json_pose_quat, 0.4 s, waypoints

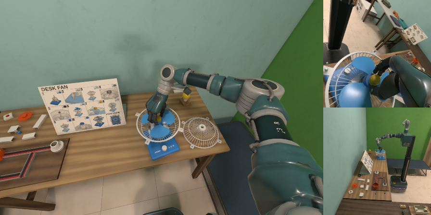R 512 -72 206, 0 1 -100, -64 77 1, 33, tips 15 23 125, 24 71 125, 6 71 125, -10 40 66, -21 39 59. Base. Camera 132 -19 726, 65 -12 -75, -19 -98 0
{"arm": {"position": [0.512, -0.072, 0.206], "rotation": [0.003, -0.341, 0.940, 0.006], "gripper": 0.033, "thumb": [0.015, 0.023, 0.125], "index": [0.024, 0.071, 0.125], "middle": [0.006, 0.071, 0.125], "ring": [-0.010, 0.040, 0.066], "little": [-0.021, 0.039, 0.059]}, "base": [0.000, 0.000, 0.000]}

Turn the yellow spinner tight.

{"arm": {"position": [0.512, -0.073, 0.207], "rotation": [-0.001, -0.667, 0.745, 0.000], "gripper": 0.025, "thumb": [0.015, 0.026, 0.125], "index": [0.024, 0.067, 0.125], "middle": [0.006, 0.067, 0.125]}}
